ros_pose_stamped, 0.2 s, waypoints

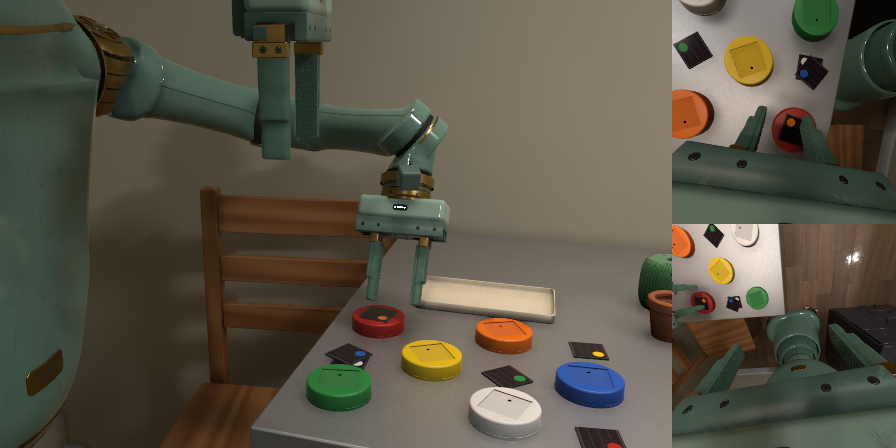R 411 -1 287, 0 0 -100, 0 -100 0, 110. L 485 239 55, -7 -41 -91, -98 17 0, 45. Camera 528 -531 357, -14 95 -27, 99 15 0
right_pose: {position: {x: 0.4114, y: -0.0012, z: 0.2867}, orientation: {x: 1.000, y: 0.000, z: -0.001, w: 0.000}}
right_gripper: {position: 0.1100}
left_pose: {position: {x: 0.4851, y: 0.2387, z: 0.0548}, orientation: {x: 0.627, y: -0.749, z: 0.139, w: 0.163}}
left_gripper: {position: 0.0446}

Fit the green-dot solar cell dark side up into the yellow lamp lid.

right_pose: {position: {x: 0.4116, y: -0.0011, z: 0.2866}, orientation: {x: 1.000, y: 0.000, z: -0.001, w: 0.000}}
left_pose: {position: {x: 0.5106, y: 0.2205, z: 0.0569}, orientation: {x: 0.680, y: -0.699, z: 0.158, w: 0.157}}
left_gripper: {position: 0.0566}
